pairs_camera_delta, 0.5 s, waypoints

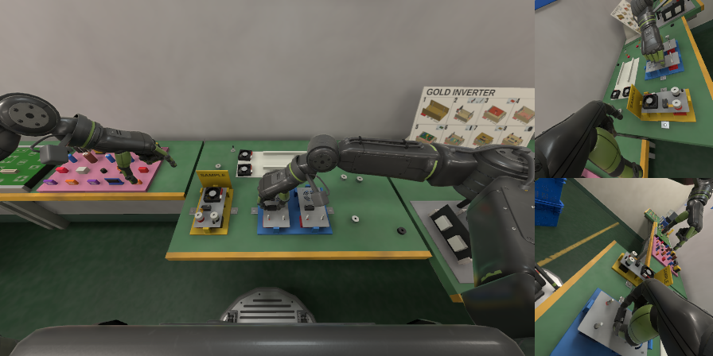R 14 85 524, -1 65 76, -100 0 -1, 12, tips 15 28 124, 15 67 125, 7 43 67, -10 41 61, -22 40 54. L -303 -18 477, 0 64 77, -81 45 -37, 59, tips 15 4 124, 15 -97 125, 7 -44 74, -10 -40 66, -21 -39 59. Base. Head 0 50. Camera 501, 0 -64 -77

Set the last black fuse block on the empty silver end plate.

R: position x=+0 y=+0 z=+0 grip=+20 thumb thumb_x=+0 thumb_y=-18 thumb_z=+0 index index_x=+0 index_y=+17 index_z=+0 middle middle_x=+0 middle_y=+0 middle_z=+3 ring ring_x=+0 ring_y=+0 ring_z=+2 little little_x=+0 little_y=+0 little_z=+1 | L: position x=+0 y=+0 z=+0 grip=+1 thumb thumb_x=+0 thumb_y=+1 thumb_z=+0 index index_x=+0 index_y=+0 index_z=+0 middle middle_x=+0 middle_y=+0 middle_z=+0 ring ring_x=+0 ring_y=+0 ring_z=+0 little little_x=+0 little_y=+0 little_z=+0 | base forward=+0 left=+0 turn_left=+0.0
